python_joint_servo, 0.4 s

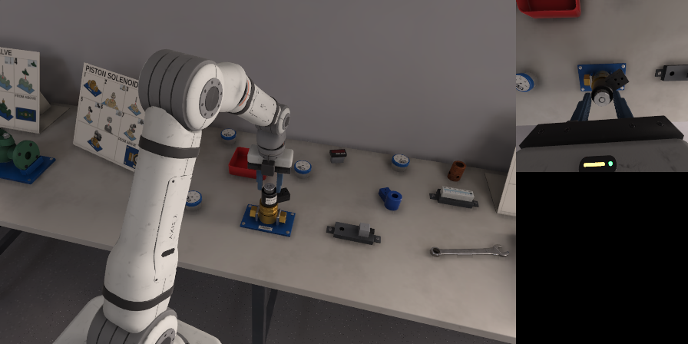R joints 4 26 106 0 48 163, 568 -31 144, 0 0 -100, 23 -97 0, 40. Torso joints 537. Base. Camera -113 -298 849, 68 30 -67, 41 -91 1
arm.servo_j([0.062, 0.450, 1.853, 0.003, 0.838, 2.850])
arm.gripper.move(0.040)
torso.move(0.537)
base.move(0.000, 0.000, 0.000)

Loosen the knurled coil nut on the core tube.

arm.servo_j([0.062, 0.451, 1.853, 0.003, 0.838, 2.868])
arm.gripper.move(0.000)
